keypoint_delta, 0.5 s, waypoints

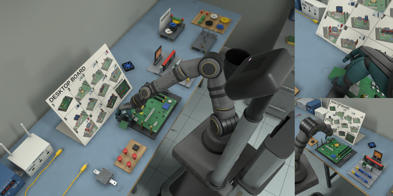R -121 1113 709, -12 90 -42, -92 6 40, 32, tips 13 8 104, 13 70 105, 5 37 63. Base. Camera 1157, 0 79 61, 100 0 0

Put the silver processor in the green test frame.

R499522497506500500498500504t500500500i500500500m500500500 B500500500
